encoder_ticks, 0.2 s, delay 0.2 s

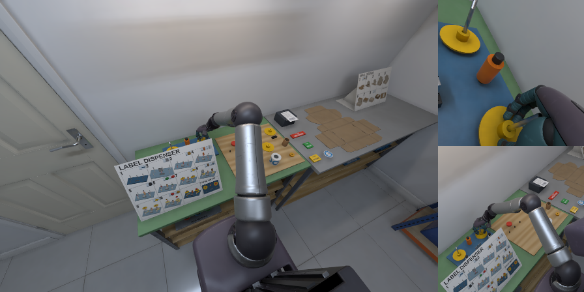R joints 21 61 16 68 29 32 -75, 705 -37 43, -1 0 -100, 79 61 -1, 27, tips 15 26 125, 24 67 125, 6 67 125, -10 40 58, -22 39 53. Torso joints 700. Base. Camera 16 124 763, 62 -25 -75, -37 -93 0
2286,2743,2232,2827,2374,2412,1191,27,15,26,125,24,67,125,6,67,125,-10,40,58,-22,39,53,700,0,0,2048

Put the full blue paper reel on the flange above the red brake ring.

2277,2663,2214,2836,2362,2471,1245,68,15,5,125,24,88,125,6,88,125,-10,40,63,-21,39,58,700,0,0,2048
